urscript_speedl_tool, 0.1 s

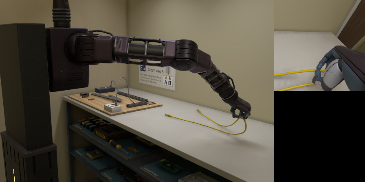R 437 345 1109, 8 94 33, 97 0 -23, 0, tips 15 29 91, 16 43 92, 5 38 53, -8 36 48, -18 35 43. Base. Camera 1287, 0 20 98, 100 0 0

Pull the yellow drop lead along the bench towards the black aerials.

speedl(in_tool([-0.111, 0.048, 0.201, 0.00, 0.00, 0.00]), a=5)
rq_move(254)
set_thumb([0.000, 0.000, 0.000])
set_index([0.000, -0.012, -0.011])
set_middle([0.000, 0.000, 0.000])
set_ring([0.000, 0.000, 0.000])
set_little([0.000, 0.000, 0.000])
set_base([0.000, 0.000, 0.00])
